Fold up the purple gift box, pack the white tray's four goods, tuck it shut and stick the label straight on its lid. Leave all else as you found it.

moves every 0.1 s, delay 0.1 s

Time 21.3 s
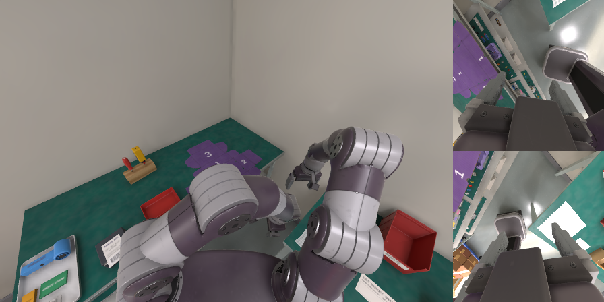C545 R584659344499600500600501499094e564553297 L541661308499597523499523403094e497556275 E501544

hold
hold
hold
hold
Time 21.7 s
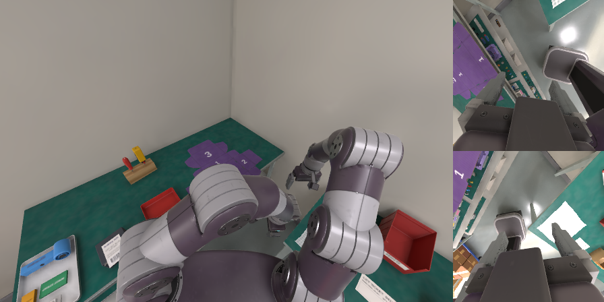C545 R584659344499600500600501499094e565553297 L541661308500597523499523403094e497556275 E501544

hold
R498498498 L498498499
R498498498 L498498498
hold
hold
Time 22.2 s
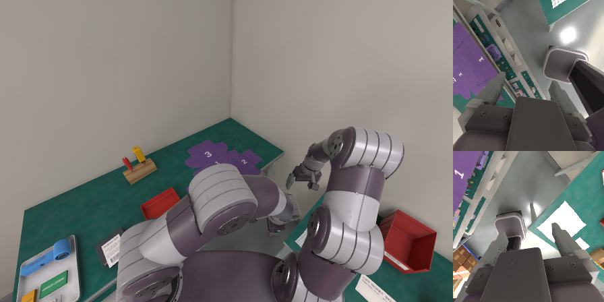C545 R584659344499600500600501499094e564553297 L541661308500597523499523403094e497556275 E501544

hold
B502499503
B506496512
B512492525
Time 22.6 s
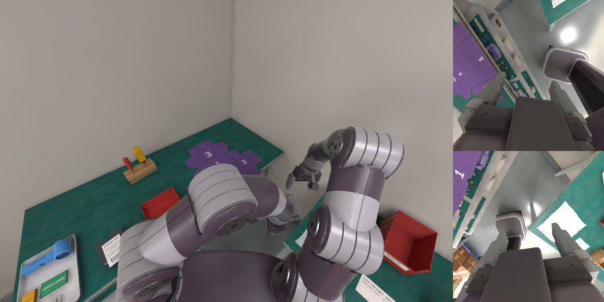C545 R584658344499600500600501499094e565553297 L541661308500597523499523403094e497556275 E501544

B519488538
B525484549
B531481560
R499500502 B535480568
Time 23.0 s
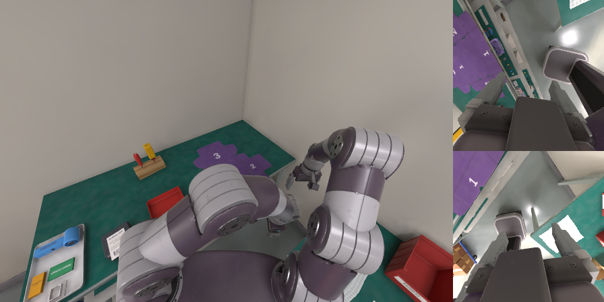C545 R584658344499600500600501499094e565553295 L541661308500597523499523403094e497556274 E501544

B538478574
R497499501500500499500 B539477577
B540477579
B541477580
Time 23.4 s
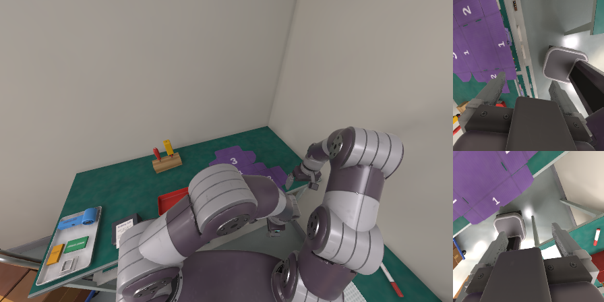C545 R584659344500600500600500499094e564553293 L541661308500597523499523403094e496556273 E501544

B540477577
R499499499 B537478572
B533480565
B529483557
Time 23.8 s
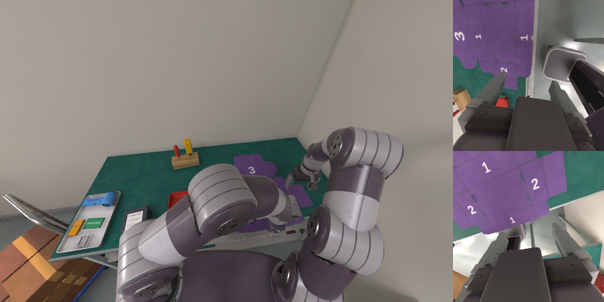C545 R584659343500600500600500499094e564552293 L541661307500597522499522403094e496555272 E501544

B523486547
B517489535
B511493522
hold
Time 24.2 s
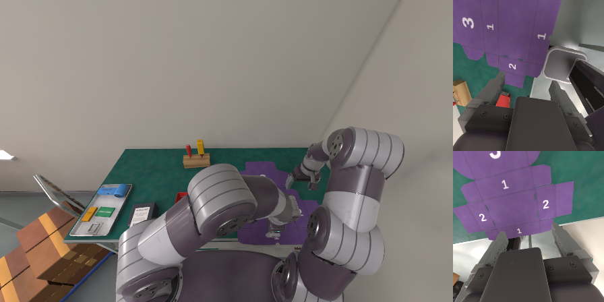C545 R584659343500600500600500499094e564552294 L541661307500597522499522403094e496555273 E501544

hold
hold
hold
hold
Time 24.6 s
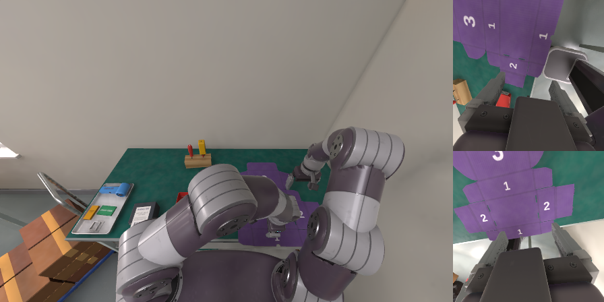C545 R584658343500600500600500499094e564552297 L541661307500597523499523403094e497555275 E501544

hold
R499501500 L499501500
R499505498e500507500 L499506498e500507500
R499512498e500514499 L499513498e500515500
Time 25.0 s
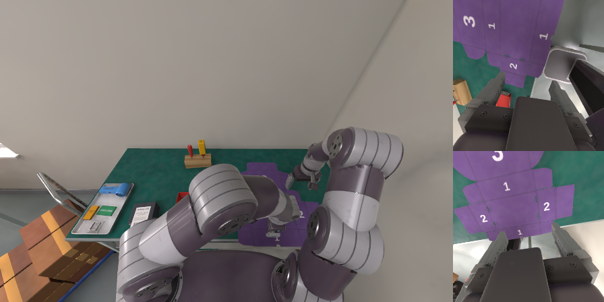C545 R584659344500600500600500499094e564553297 L541661307500597523499523403094e497556274 E501544

R499520498e500521500 L499520499e500521500
R499525500e501524502 L499525500e502524501
R499526500e501525503 L499526499e503525501
R499523499e500523501 L499523499e501523500
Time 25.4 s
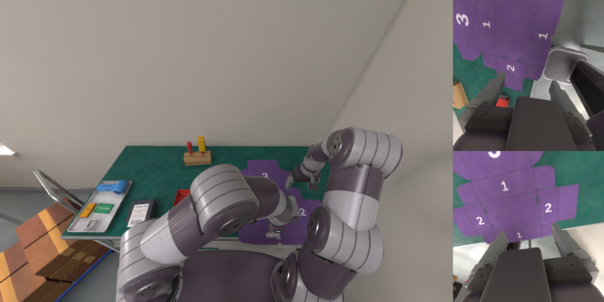C545 R584660344500600500600500499094e565552297 L541662307500597523499523403094e497555275 E501544

R499521498e500522500 L499522499e500523500
R499520499e500522499 L499520499e500522500
R499520499e500522500 L499520499e500522500
R499520499e500522500 L499521499e500522500
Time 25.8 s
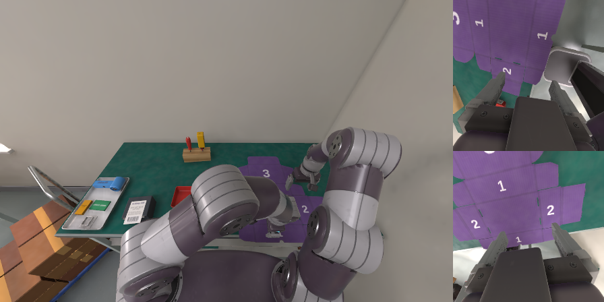C545 R584660344500600500600500499094e565552298 L541662307500597523499523403094e498555275 E501544

R499520499e500521500 L499520499e500521500
R499520500e500521500 L499520499e500521500
R499517499e499520499 L499517499e499519499
R499510499e499516497 L499511499e497515499
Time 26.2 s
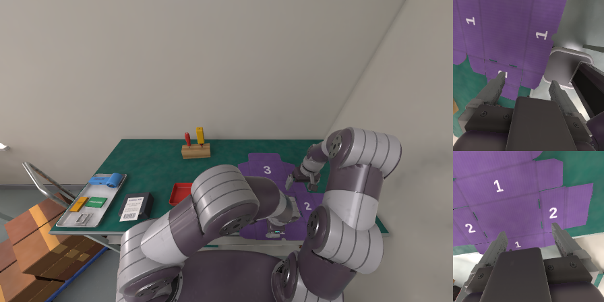C545 R584660344500600500600500499094e565552298 L541663307500597523499523403094e498555275 E501544

R499503499
hold
hold
hold
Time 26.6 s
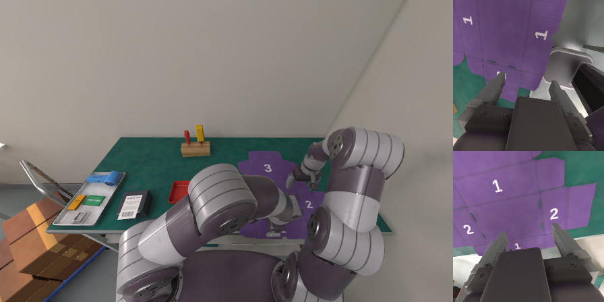C545 R584658344500600500600500499094e564552297 L541661307500597523499523403094e497555274 E501544

hold
R496518500 L499525500
R493538501 L499550501
R492548503 L499562502500499500500
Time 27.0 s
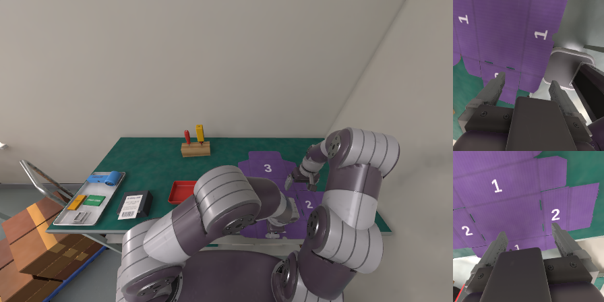C545 R583663344500600500600500499094e565554299 L541668308500597523499523403094e499557276 E501544

R493547503 L499559502
R494546502 L498543501
R495544500 L498525500
R497532500 L499512500
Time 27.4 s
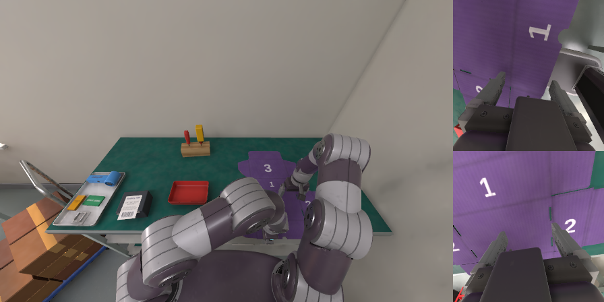C545 R581684345500600499600500499094e567565308 L541688308500597522500522403094e508572280 E501544

R498520499 L500506501
R499512500 L499503500
R499511499
L499500500
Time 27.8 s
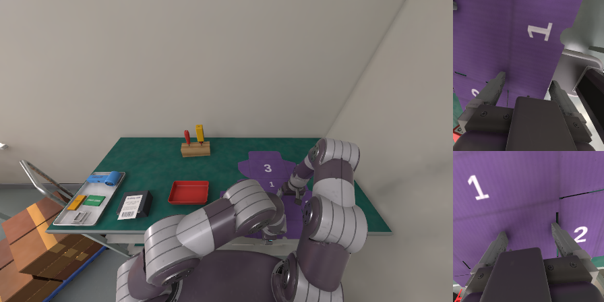C545 R581691345500600500600500499094e569572313 L541691309500597523500523403094e510575281 E501544

hold
hold
hold
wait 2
L500500501
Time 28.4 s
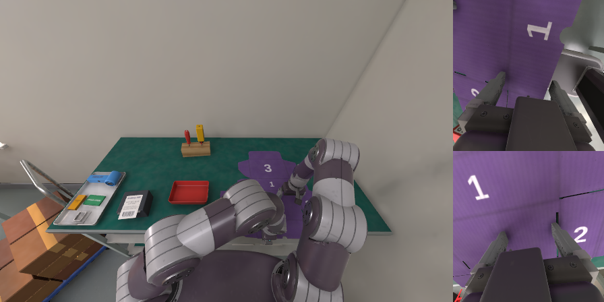C545 R581691346500600500600500499094e569573314 L541691310500597523500523403094e510576282 E501544

L501500502
hold
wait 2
L500499506
L500499511
